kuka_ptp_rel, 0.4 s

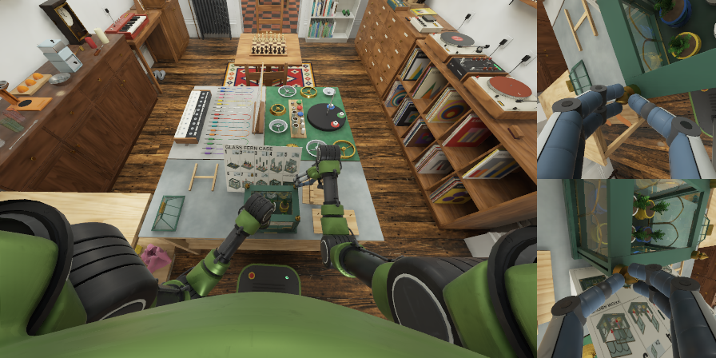R joints -2 13 94 -2 -106 -99, 524 -123 225, -11 60 -79, -16 77 61, 6, tips 0 -11 144, 12 10 145, -12 14 146. L joints -38 -13 123 2 -109 99, 350 114 226, 31 54 -79, -39 -69 -62, 5, tips 0 11 144, 12 -11 146, -12 -11 146. Torso joints 816. Base. Camera 99 2 986, 51 3 -86, 5 -100 0

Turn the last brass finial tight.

R: PTP_REL {A1 -4.27, A2 -8.88, A3 10.67, A4 0.47, A5 -2.94, A6 47.22}
R: GRIP(0.0)
R: SET_thumb({thumb_x 0.0, thumb_y -0.6, thumb_z 0.3})
R: SET_index({index_x 0.0, index_y -0.1, index_z -0.3})
R: SET_middle({middle_x 0.0, middle_y 0.9, middle_z 1.0})
L: PTP_REL {A1 9.26, A2 -9.73, A3 7.00, A4 -0.84, A5 1.02, A6 -55.33}
L: GRIP(0.0)
L: SET_thumb({thumb_x 0.0, thumb_y -1.7, thumb_z -0.2})
L: SET_index({index_x 0.0, index_y 1.5, index_z -0.8})
L: SET_middle({middle_x 0.0, middle_y 1.5, middle_z -0.5})
